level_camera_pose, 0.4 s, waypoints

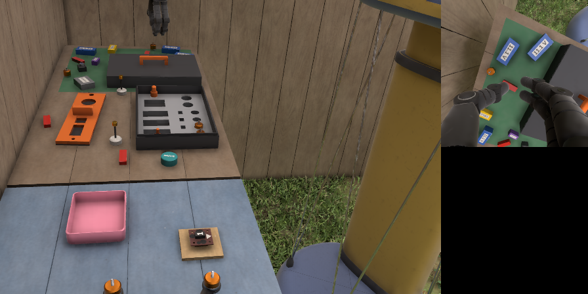R -212 500 1677, 1 100 -1, 48 -1 -88, 21, tips 0 -22 176, 15 21 178, -15 21 178. Base. Camera 1412, 4 52 85, 100 -7 0
R447625669501600499548499412021t500500500i500500500m500500500 B500500500

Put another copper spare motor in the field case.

R442634685501600500517500401021m500500501
